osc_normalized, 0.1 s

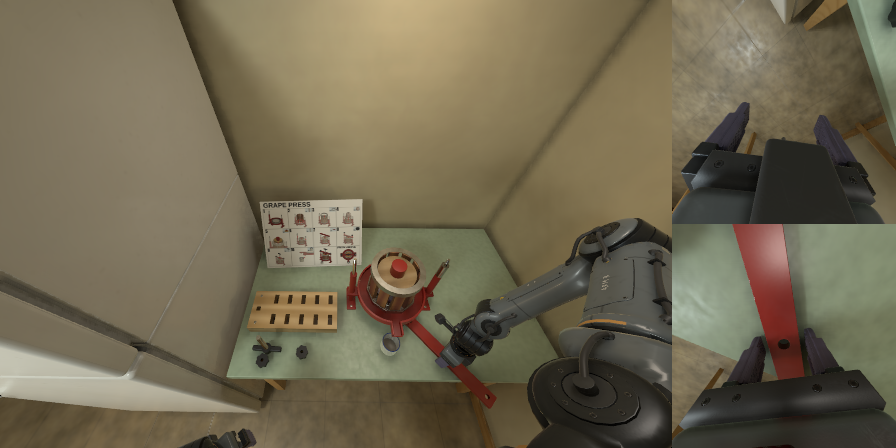R 110 -456 753, 1 0 -100, -6 -100 0, 56. L 351 160 852, 0 0 -100, 0 -100 0, 94. Base. Head -42 47. Camera 219 -54 1611, 50 -46 -73, -67 -74 0

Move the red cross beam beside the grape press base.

[-0.109, 0.004, 0.004, -0.002, -0.057, 0.000, -0.19, 0.000, 0.000, 0.000, 0.000, 0.000, 0.000, -1.00, 0.000, 0.000, 0.000, 0.000, 0.000]
